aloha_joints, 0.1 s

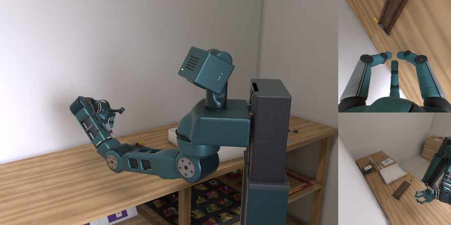R joints 32 70 63 -71 -93 -121, 497 -476 176, -7 -58 -81, 46 71 -54, 15, tips 0 -16 152, 13 8 152, -14 8 152. Torso joints 422. Base. Camera 22 1072 747, 13 -95 -30, -99 -13 0
[0.561, 1.224, 1.092, -1.239, -1.621, -2.109, 0.10, 0.000, -0.016, 0.152, 0.013, 0.008, 0.152, -0.014, 0.008, 0.152, 0.422, 0.000, 0.000, 0.000]

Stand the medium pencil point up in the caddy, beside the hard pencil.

[0.561, 1.226, 1.083, -1.238, -1.619, -2.104, 0.10, 0.000, -0.016, 0.152, 0.013, 0.008, 0.152, -0.014, 0.008, 0.152, 0.422, 0.002, 0.000, -0.013]
